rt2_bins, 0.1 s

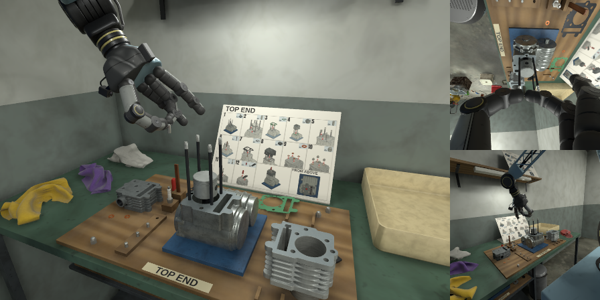R 604 -48 305, 12 -53 -84, 99 11 7, 0, tips 0 -14 158, 30 95 176, 0 9 160, -30 95 177. Base. Camera 204 -407 442, 82 45 -35, 48 -88 -1

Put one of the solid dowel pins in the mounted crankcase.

0 131 128 114 128 128 128 255 128 128 128 128 128 128 128 128 128 128 128 128 128 128 128
